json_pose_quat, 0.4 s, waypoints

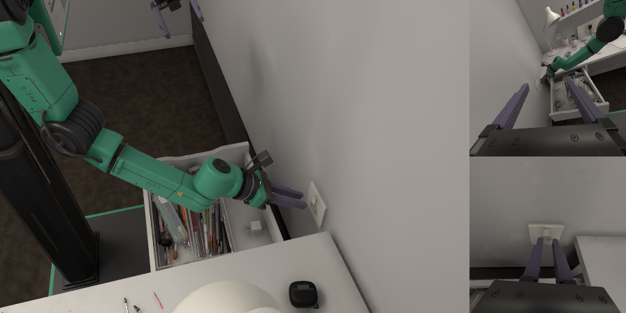R 557 -313 132, 84 -7 -53, -8 -100 0, 19. L 373 72 408, 14 -95 -29, -95 -4 -32, 80. Camera 295 -789 820, 16 68 -72, 97 -24 -2
{"right": {"position": [0.557, -0.313, 0.132], "rotation": [0.022, 0.874, -0.035, 0.483], "gripper": 0.019}, "left": {"position": [0.373, 0.072, 0.408], "rotation": [0.305, 0.511, -0.621, 0.509], "gripper": 0.080}}

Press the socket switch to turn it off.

{"right": {"position": [0.497, -0.309, 0.180], "rotation": [0.021, 0.881, -0.036, 0.472], "gripper": 0.080}, "left": {"position": [0.372, 0.072, 0.408], "rotation": [0.304, 0.511, -0.621, 0.510]}}
